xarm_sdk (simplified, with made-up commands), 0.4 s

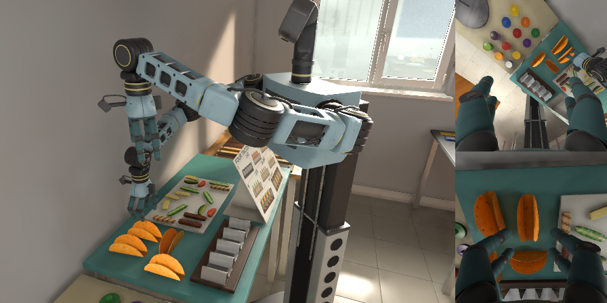R 535 -208 956, 0 0 -100, -69 -72 0, 58, tips 19 -37 131, 19 37 131, -19 37 131, -19 -37 131. L 537 43 1321, 0 0 -100, 0 -100 0, 112, tips 19 66 131, 19 -66 131, -19 -66 131, -19 66 131. Base. Camera 623 765 1629, -36 -83 -42, -92 39 1
right.set_servo_cartesian([535.4, -208.4, 955.9, -179.8, -0.1, -43.7])
right.set_gripper_position(441)
right.move_thumb(18.6, -37.0, 131.1)
right.move_index(18.6, 37.1, 131.2)
right.move_middle(-18.6, 36.8, 131.0)
right.move_ring(-18.6, -36.8, 131.0)
left.set_servo_cartesian([537.4, 43.2, 1320.9, -179.9, 0.1, 0.0])
left.set_gripper_position(850)
left.move_thumb(18.6, 66.1, 131.0)
left.move_index(18.6, -66.1, 131.0)
left.move_middle(-18.6, -66.1, 131.0)
left.move_ring(-18.6, 66.1, 131.0)
base.move(0.0, 0.0, 0.0)

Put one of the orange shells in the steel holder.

right.set_servo_cartesian([544.1, -207.6, 910.7, -179.8, 0.1, -42.3])
right.set_gripper_position(462)
right.move_thumb(18.6, -39.0, 131.1)
right.move_index(18.6, 38.4, 131.2)
right.move_middle(-18.6, 38.8, 131.1)
right.move_ring(-18.6, -38.8, 131.0)
left.set_servo_cartesian([537.5, 43.2, 1320.9, -179.9, 0.1, 0.0])
base.move(-0.1, 0.1, 0.0)
